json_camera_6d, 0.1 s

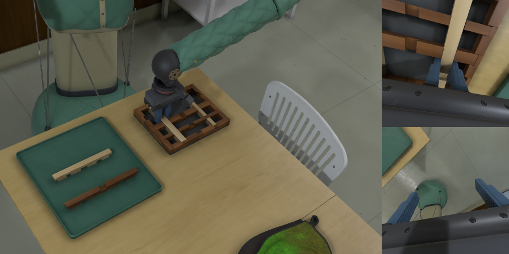R -596 -205 1202, -12 67 73, -97 9 -24, 110. L -88 -29 1518, -12 67 73, -78 39 -49, 19. Camera 1120, 12 -68 -73
{"right": {"position": [-0.596, -0.205, 1.202], "rotation": [0.221, 0.734, -0.642, -0.968, 0.085, -0.235], "gripper": 0.110}, "left": {"position": [-0.088, -0.029, 1.518], "rotation": [0.612, 0.628, -0.480, -0.782, 0.391, -0.486], "gripper": 0.019}}

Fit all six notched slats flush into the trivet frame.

{"right": {"position": [-0.596, -0.205, 1.202], "rotation": [0.221, 0.734, -0.643, -0.968, 0.085, -0.236], "gripper": 0.110}, "left": {"position": [-0.089, -0.027, 1.520], "rotation": [0.614, 0.627, -0.480, -0.781, 0.394, -0.484], "gripper": 0.033}}
